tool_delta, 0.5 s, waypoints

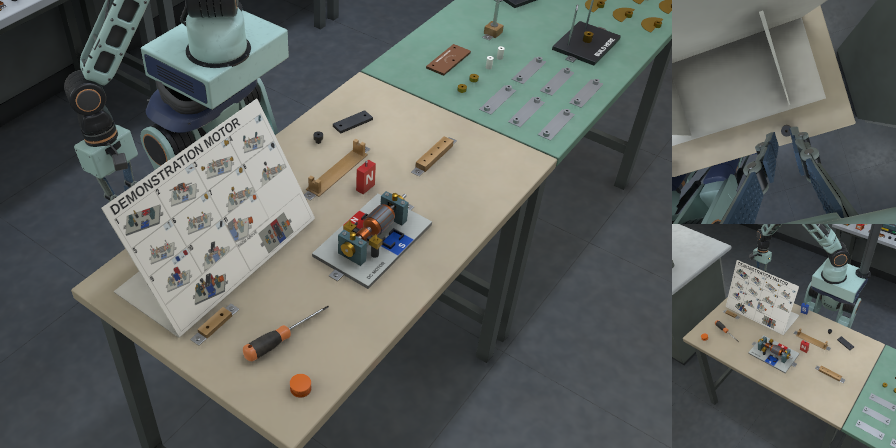R -421 1175 1214, 13 99 -10, -65 1 -76, 22. Base. Camera 1301, 0 71 71, 100 0 0

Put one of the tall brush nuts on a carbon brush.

R490502559499501501500 B500500500
